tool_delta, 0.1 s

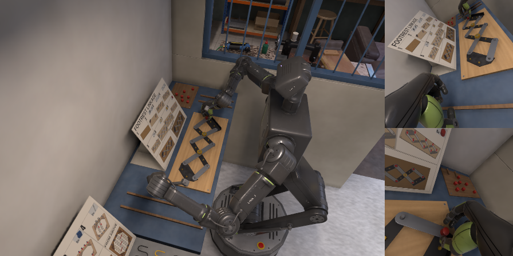R 134 1109 1190, 0 100 1, -58 -1 82, 24, tips 16 27 124, 24 67 126, 6 67 125, -10 41 61, -22 40 57. L -89 1030 630, 0 100 0, 17 0 -99, 18, tips 17 -24 106, 17 -70 108, 6 -43 74, -10 -40 66, -21 -39 60. Base. Camera 1950, 3 71 70, 100 -4 0

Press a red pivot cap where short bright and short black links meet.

R500500498500500500499t500500500i500500500m500500500r500500502l500500501 L500500500500500500501t500501500i500499500m500500500r500500500l500500500 B500500500
